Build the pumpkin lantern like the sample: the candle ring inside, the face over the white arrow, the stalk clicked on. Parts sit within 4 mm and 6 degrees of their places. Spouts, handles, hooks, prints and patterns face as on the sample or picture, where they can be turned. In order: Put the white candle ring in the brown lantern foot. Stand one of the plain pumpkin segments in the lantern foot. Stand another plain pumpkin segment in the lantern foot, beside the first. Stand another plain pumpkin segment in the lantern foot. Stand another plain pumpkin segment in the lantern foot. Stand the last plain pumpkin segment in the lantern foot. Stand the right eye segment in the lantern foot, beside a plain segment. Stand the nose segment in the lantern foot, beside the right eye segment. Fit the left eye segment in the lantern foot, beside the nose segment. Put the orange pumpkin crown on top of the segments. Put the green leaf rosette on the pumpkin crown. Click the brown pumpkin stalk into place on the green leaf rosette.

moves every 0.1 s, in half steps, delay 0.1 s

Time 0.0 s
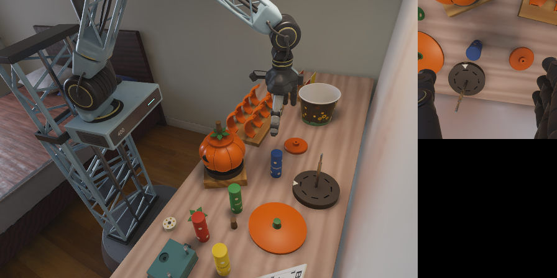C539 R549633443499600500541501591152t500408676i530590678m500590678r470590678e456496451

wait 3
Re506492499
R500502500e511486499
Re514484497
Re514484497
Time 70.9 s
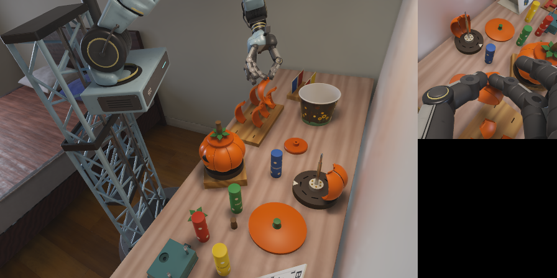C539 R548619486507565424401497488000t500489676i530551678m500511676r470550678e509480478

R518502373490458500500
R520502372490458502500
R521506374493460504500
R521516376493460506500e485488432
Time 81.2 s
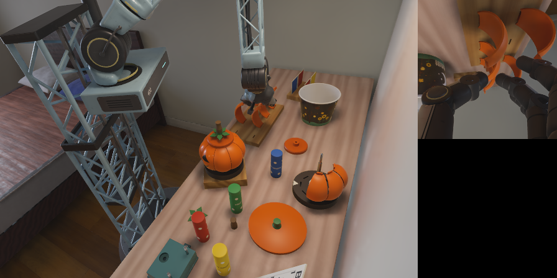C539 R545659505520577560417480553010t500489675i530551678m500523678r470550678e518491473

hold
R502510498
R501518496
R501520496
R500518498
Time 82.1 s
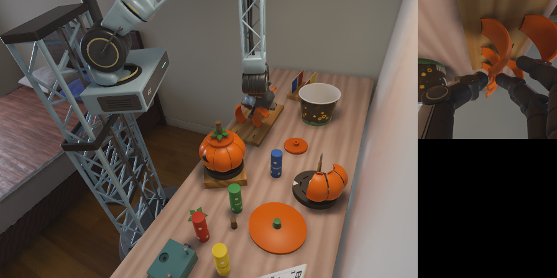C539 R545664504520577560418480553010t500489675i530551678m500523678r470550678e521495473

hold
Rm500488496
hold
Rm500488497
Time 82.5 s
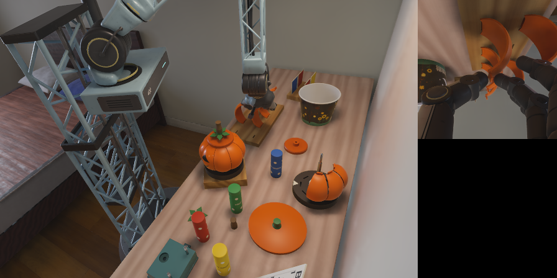C539 R545664504520577560418480553005t500489675i530551678m500517677r470550678e521496473

Rm500489497
Rt500501500m500489496
Rt500503499
Rt500505499
Rt500507498
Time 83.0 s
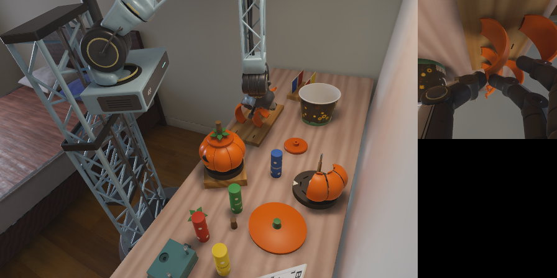C539 R545664504520577560418480553000t500488676i530551678m500511675r470550678e521495473

Rt500508497
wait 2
R500494500
R500484500
R500474500
R500466500
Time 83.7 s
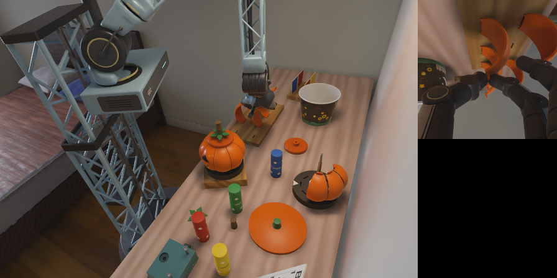C539 R545663504520577560418480553000t500489675i530551678m500512675r470550678e520494473

R500470500
R500478500
R500488500
hold
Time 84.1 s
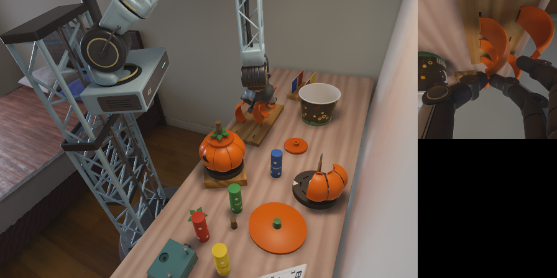C539 R545657504520577560418480553000t500489675i530551678m500512675r470550678e516489473

hold
hold
R502490491500506500500
R508480480500514500500
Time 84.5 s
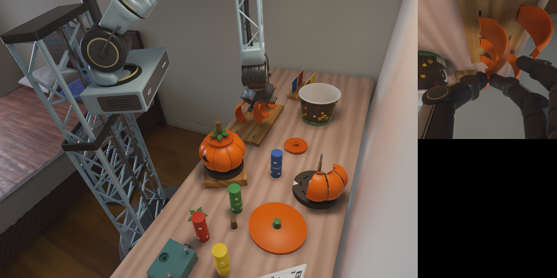C539 R545656504520577560418480553000t500489675i530551678m500512675r470550678e516488473

R518470455500530500500
R529470430500548500500
R541480411500562500500
R545494402500570500500
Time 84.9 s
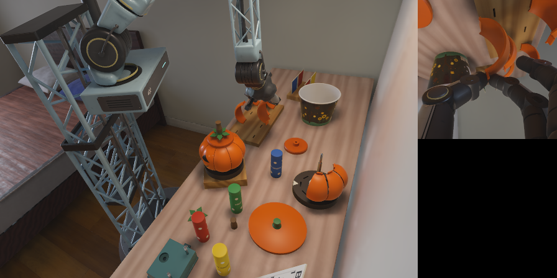C539 R550650492535577553435480573000t500489675i530551678m500512675r470550678e512483469

R547500399500574500500e499500504
R546502397500574500500
R548502397498574500500
R549502399498574500500
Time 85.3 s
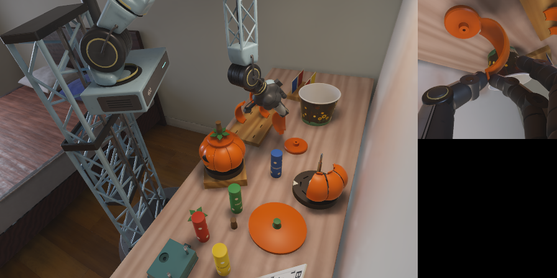C539 R561650470557577528481479596000t500489675i530551678m500512675r470550678e511482467

R549500401498576500500
R551500400498576498500
R551502400498574500500
R553502398498574500500
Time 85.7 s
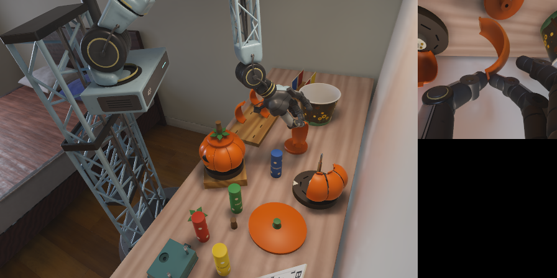C539 R572650448563577495533479592000t500489675i530551678m500512675r470550678e512483472

R553502398498576500500
R552506402498574500500
R543520408498570500500
R534530416496560501500
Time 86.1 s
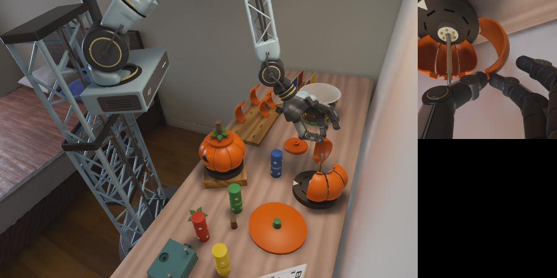C539 R582651426551578464575479562000t500489675i530551678m500512675r470550678e515489483

R522528444496540499500
R510520473498520498500
R501510487498510500500
R501506494
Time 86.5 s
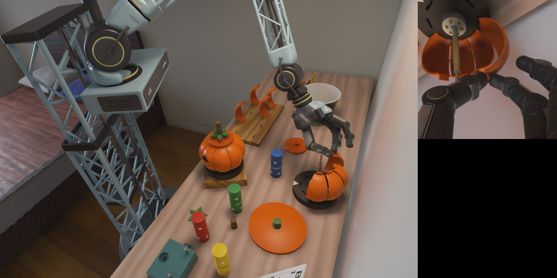C539 R585656415541577451589479541000t500489675i530551678m500512675r470550678e521502495

hold
hold
hold
hold
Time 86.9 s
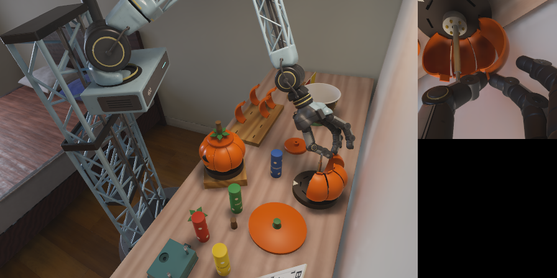C539 R586656415540577450589480541000t500489675i530551678m500512675r470550678e522504497

R502504498
R503508493
R501508496
R500506498
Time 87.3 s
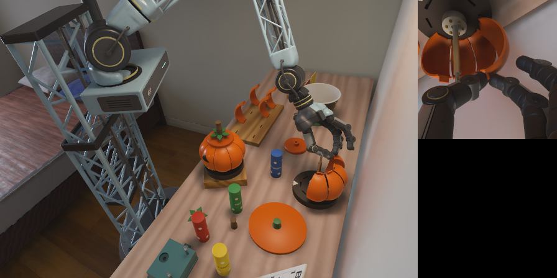C539 R586657414540577450589480541000t500489675i530551678m500512675r470550678e522505497

R500506500
R500508500
hold
hold
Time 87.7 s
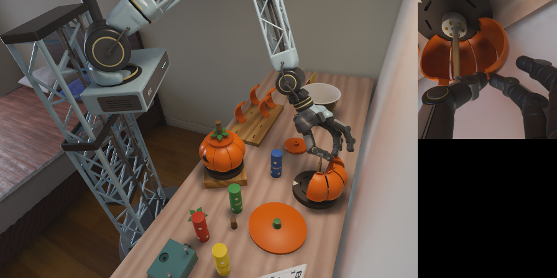C539 R586659414540577450589480541000t500489675i530551678m500512675r470550678e523506496

hold
hold
R498504498500500498500
R496510499499500496500
R494512499499500494500
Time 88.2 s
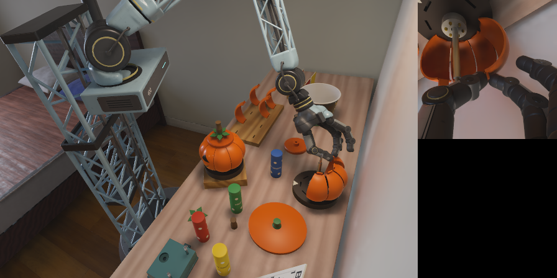C539 R586659414540577450589480541000t500489675i530551678m500512675r470550678e523506496

R494512501
R494510501499498496500
hold
R500502498
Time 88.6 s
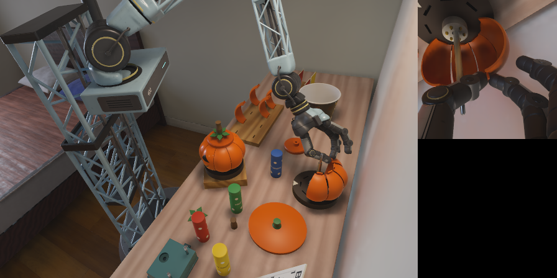C539 R585662414543575450588477541000t500489675i530551678m500512675r470550678e524508495

hold
hold
Rt500501499m500506499
hold
Rt500502499m500506499
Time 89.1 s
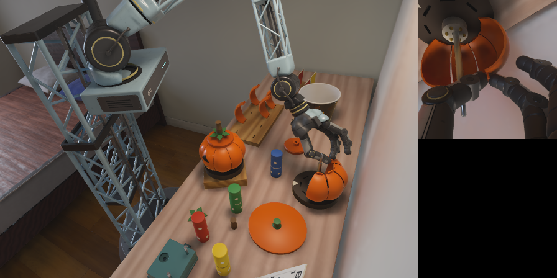C539 R585662414543575450588477541001t500489675i530551678m500513675r470550678e525508495

Rt500501499m500506499
Rm500508500
Rt500499500m500505501
Rt500499501
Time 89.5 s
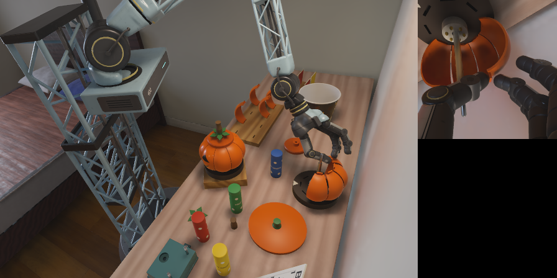C539 R585662414543575450588477541007t500490674i530551678m500521674r470550678e525508495

hold
hold
R500490500m500499501
R498480500m500499502
